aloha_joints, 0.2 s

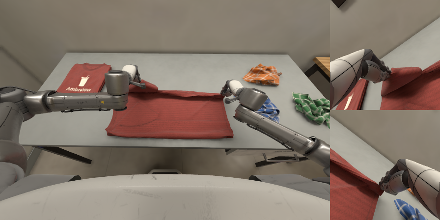R joints 11 60 -38 117 2 -51 68, 604 -351 866, 31 0 -95, 95 -1 31, 0, tips 18 46 134, 26 54 136, 7 50 134, -11 51 132. L joints 50 54 -74 128 5 -80 92, 613 151 955, 31 -1 -95, -95 1 -31, 0, tips 19 -50 133, 28 -58 137, 6 -45 130, -12 -51 131. Torso joints 749. Base. Head 0 57. Camera 124 -1 1434, 54 0 -84, 0 -100 0
[0.873, 0.946, -1.291, 2.231, 0.090, -1.401, 1.598, 0.00, 0.019, -0.050, 0.133, 0.028, -0.058, 0.137, 0.006, -0.045, 0.130, -0.012, -0.051, 0.131, 0.194, 1.041, -0.671, 2.042, 0.031, -0.886, 1.185, 0.00, 0.018, 0.046, 0.134, 0.026, 0.054, 0.136, 0.007, 0.050, 0.134, -0.011, 0.051, 0.132, 0.749, 0.000, 0.000, 0.000, 0.000, 1.001]

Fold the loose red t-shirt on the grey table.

[0.824, 0.947, -1.313, 2.289, 0.001, -1.449, 1.619, 0.00, 0.024, -0.091, 0.107, 0.017, -0.026, 0.121, 0.006, -0.042, 0.129, -0.012, -0.051, 0.131, 0.148, 1.025, -0.650, 2.049, -0.039, -0.863, 1.203, 0.00, 0.024, 0.088, 0.108, 0.017, 0.028, 0.121, 0.005, 0.038, 0.127, -0.011, 0.051, 0.132, 0.749, 0.000, 0.000, 0.000, 0.001, 1.000]
